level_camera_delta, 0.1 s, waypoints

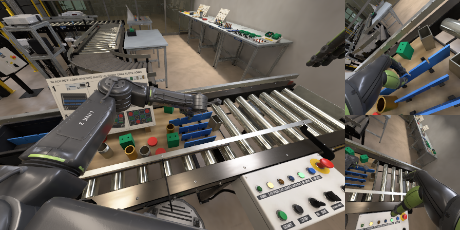R 354 123 243, 0 100 0, 18 0 98, 96, tips 15 -12 123, 21 106 124, 4 106 125, -13 107 122, -28 104 102. L 92 496 445, 0 100 0, 24 0 -97, 0, tips 15 -38 124, 23 -54 125, 7 -53 125, -10 -42 57, -22 -42 52. Base. Head 10 47. Camera 559, 0 73 68, 100 0 0

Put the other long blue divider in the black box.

R499500500500500500500 L483422484501501501499t501488495i499506498m499507497r500500500l500500500 B500500500 E499500
